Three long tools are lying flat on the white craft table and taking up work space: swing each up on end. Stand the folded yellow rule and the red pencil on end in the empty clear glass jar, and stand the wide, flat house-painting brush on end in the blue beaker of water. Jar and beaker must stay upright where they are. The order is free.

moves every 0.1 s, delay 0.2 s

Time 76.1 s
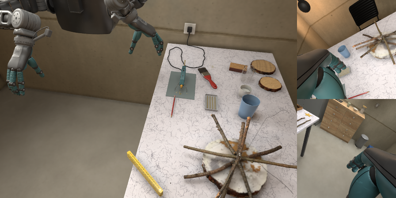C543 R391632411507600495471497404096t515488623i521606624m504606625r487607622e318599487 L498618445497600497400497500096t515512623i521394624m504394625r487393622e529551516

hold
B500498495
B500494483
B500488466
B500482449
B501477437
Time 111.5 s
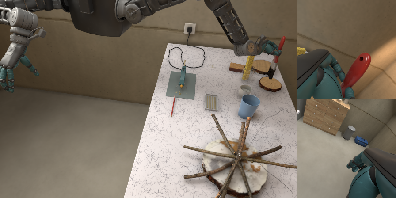C543 R382631414506600494453497412096t515488623i521606624m504606625r487607622e325599503 L668646490591532475473501404008t522469606i518438608m506455562r490456555e556573496

hold
Lt499487494
hold
B501496494
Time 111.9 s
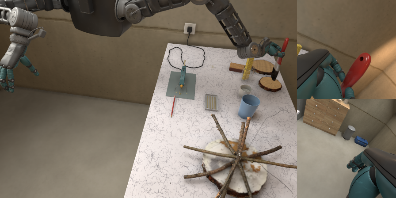C543 R382632414506600494453497412096t515488623i521606624m504606625r487607622e325599503 L670647490592532475473501404008t522469606i518438608m506455562r490456555e556574496

B503485479
B506471460
B509461446
B510458442
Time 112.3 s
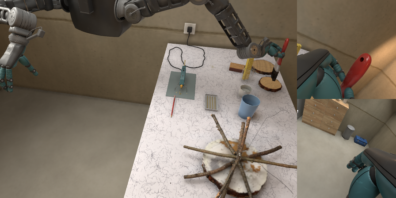C543 R378632416506600493452497413096t515488623i521606624m504606625r487607622e322599505 L668646485591531473471501404008t521469606i518438608m506455562r490456555e553574494

B510464448
B509476465
B504490485
hold
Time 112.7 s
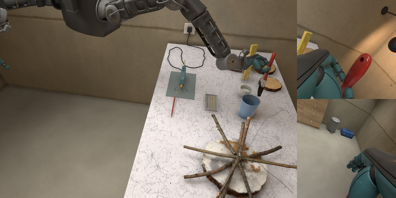C543 R340631429505600493439497421096t515488623i521606624m504606625r487607622e300599526 L637647454586532460458501409008t521469606i518438608m506455562r490456555e527574480

Lt498487494i503516491
hold
hold
hold
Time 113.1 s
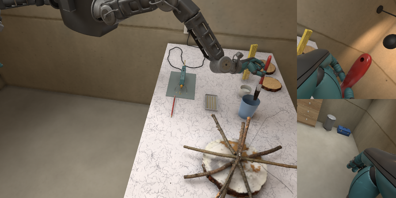C543 R336632431505600493437497422096t515488623i521606624m504606625r487607622e297599529 L633646449585532458455501411008t519469606i521438608m506455562r490456555e522574477

hold
Lt504488494i499517490
hold
hold
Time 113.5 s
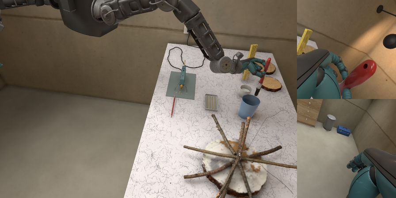C543 R335632431505600493437497422096t515488623i521606624m504606625r487607622e297599529 L633647449585532458455501411008t516469606i523438608m506455562r490456555e522574477

L503505506t501487494i504516491
L505512512501500499500
L504519514502500498500
L502521510502500496500
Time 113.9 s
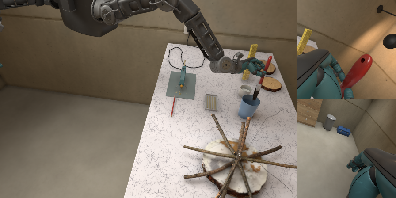C543 R335631431505600493437497422096t515488623i521606624m504606625r487607622e297599529 L633647450585532458455501411008t520469606i518438608m506455562r490456555e522575477

L500523505
L499525501501500498500
L499526500
L500526499
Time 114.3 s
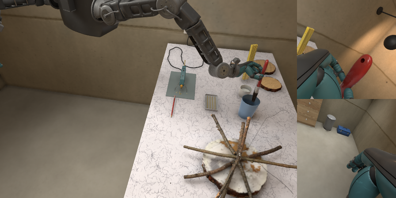C543 R335631431505600493437497422096t515488623i521606624m504606625r487607622e297599529 L634655454586529458455504411008t520469606i518438608m506455562r490456555e524581475

L503525499501500502500
L505523498502500504500
L507523497503500505500
L507523496503500505500
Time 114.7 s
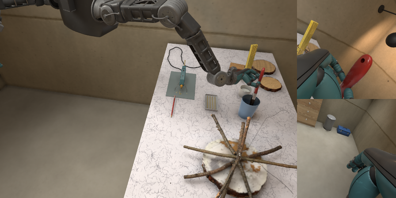C543 R335631431505600493437497422096t515488623i521606624m504606625r487607622e297599529 L634666453586530459455505411008t520469606i518438608m506455562r490456555e526590474

L507524496503500506500t499487494i503517490
L507522496503500505500
L506522498502500504500
L504519499501500503500
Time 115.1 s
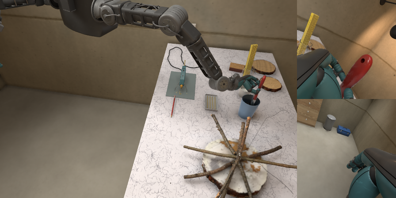C543 R335631431505600493437497422096t515488623i521606624m504606625r487607622e297599529 L637675452584537460455506411008t519469606i520438608m506455562r490456555e527599473

L502512500
hold
hold
L500500500
